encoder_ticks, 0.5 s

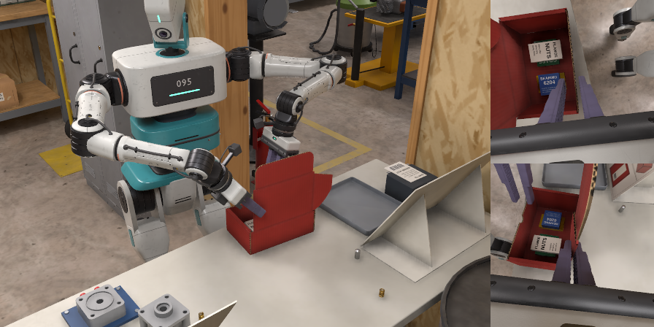R joints 90 23 -96 71 126 -58 -56, 546 33 961, -5 65 -76, 100 5 -2, 6. L joints 90 53 -91 117 95 -76 -24, 408 151 933, 2 -25 -97, -100 -5 -1, 25. Torso joints 363. Base. Camera 1652 -584 1812, -77 41 -49, 47 88 -2
3076,2305,951,2852,3479,1384,1415,6,3077,2647,1008,3374,3132,1188,1777,25,363,0,0,2048

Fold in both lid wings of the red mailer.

3072,2306,948,2850,3477,1385,1415,0,3058,2821,1065,3187,3332,1172,1401,25,363,0,0,2048
